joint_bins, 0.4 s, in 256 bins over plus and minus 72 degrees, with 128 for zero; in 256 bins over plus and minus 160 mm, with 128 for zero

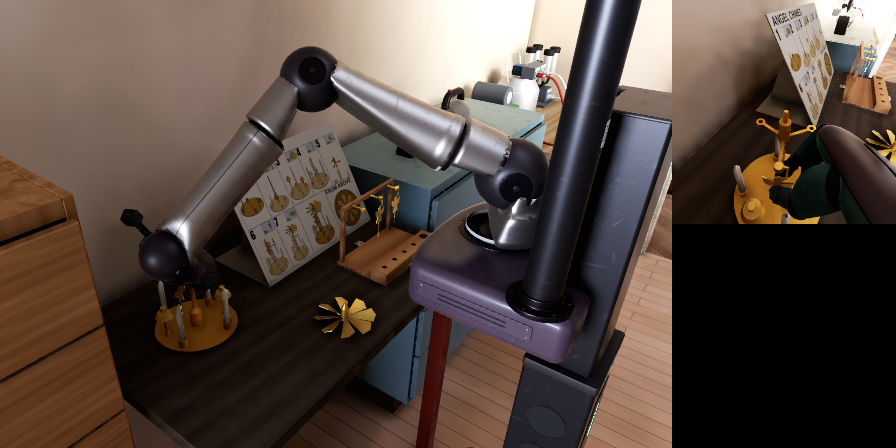R joints -29 68 33 75 99 -82 6, 553 312 135, 53 5 -85, 10 -100 0, 0, tips 15 36 125, 16 56 127, 6 44 65, -10 42 58, -22 42 52. Torso joints 764. Base. Camera -196 796 740, 53 -69 -49, -79 -62 2

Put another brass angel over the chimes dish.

136 109 133 151 130 130 129 45 128 124 128 129 130 127 128 129 132 128 126 132 129 126 131 128 128 128 128
